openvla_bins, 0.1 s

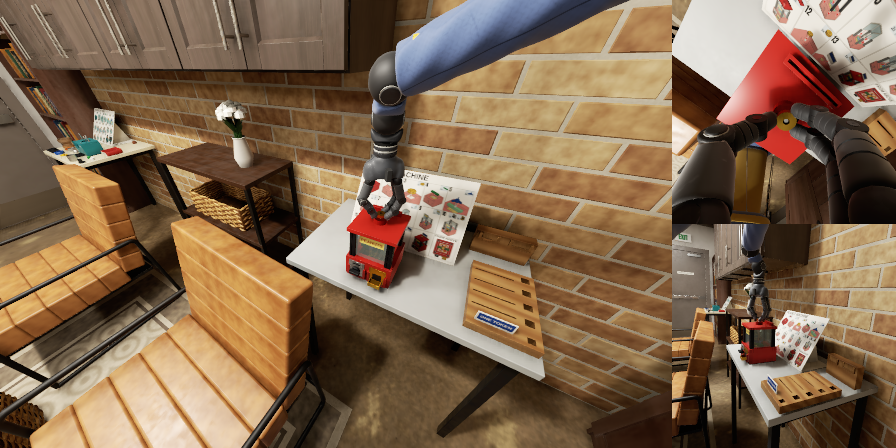R 134 -37 680, 5 80 59, 99 -11 7, 15, tips 0 -19 176, 15 18 177, -15 19 177. Base. Head 4 37. Camera 587, -2 -80 -60

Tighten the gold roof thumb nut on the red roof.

128 128 128 129 159 150 1 128 128 128 128 128 128 128 128 128 128 128 128 128 128
